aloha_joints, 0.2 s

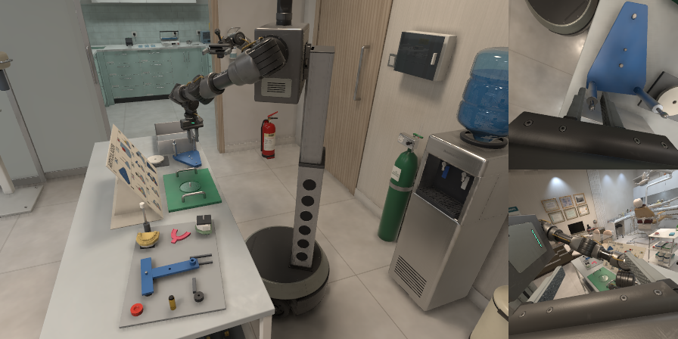R joints 33 60 -10 115 -54 47 -111, 433 -244 514, -2 100 -7, 100 2 -2, 110. L joints 59 -20 -61 26 -74 -46 73, 525 -77 86, 0 0 -100, 75 67 0, 28. Torso joints 894. Base. Camera -125 1345 749, 19 -85 -48, -98 -22 0
[1.032, -0.344, -1.066, 0.453, -1.299, -0.801, 1.273, 0.26, 0.582, 1.043, -0.176, 2.016, -0.945, 0.826, -1.938, 1.00, 0.894, 0.000, 0.000, 0.000]

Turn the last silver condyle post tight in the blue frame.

[1.033, -0.345, -1.065, 0.451, -1.300, -0.801, 1.272, 0.00, 0.584, 1.042, -0.177, 2.015, -0.945, 0.825, -1.938, 1.00, 0.894, 0.000, 0.000, 0.000]
